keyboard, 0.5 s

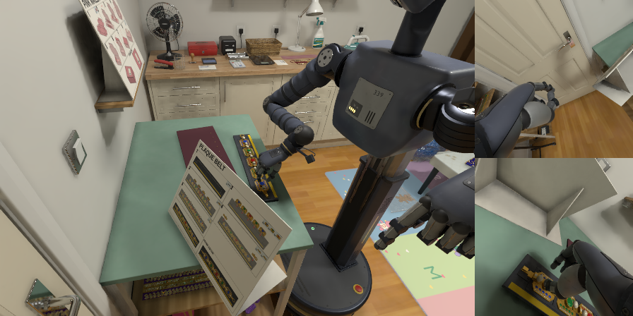R 123 649 691, -17 99 0, -94 -16 -29, 11, tips 15 28 125, 15 66 126, 7 43 74, -10 40 65, -21 39 59. L 275 305 206, 0 100 0, 93 0 37, 0, tips 33 -78 94, 28 -110 121, 5 -40 64, -10 -38 59, -22 -37 55. Base. Camera 718, 2 62 78, 100 -3 0

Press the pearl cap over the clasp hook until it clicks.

R> d1 r11 w1 k7 e3 j6 x1
